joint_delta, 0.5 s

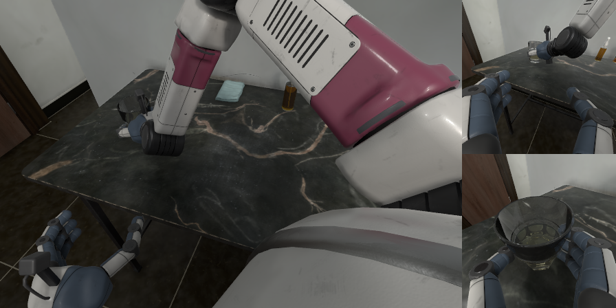R joints 133 19 16 102 15 57 62, 769 -306 45, 88 -24 -41, -26 -97 0, 64, tips 0 -43 145, 23 40 146, 0 39 146, -23 35 146. L joints 112 18 47 133 -28 73 31, 513 -72 90, 69 -70 -17, -71 -70 0, 95, tips 0 57 145, 23 -56 147, 0 -55 147, -23 -56 147. Torso joints 114. Camera 212 -61 472, 47 -53 -71, -75 -66 0

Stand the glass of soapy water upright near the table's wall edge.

R536508495518511486487486t500521496i500490499m500487498r500488498 L499500500500500500500501t500500500i500500500m500500500r500500500
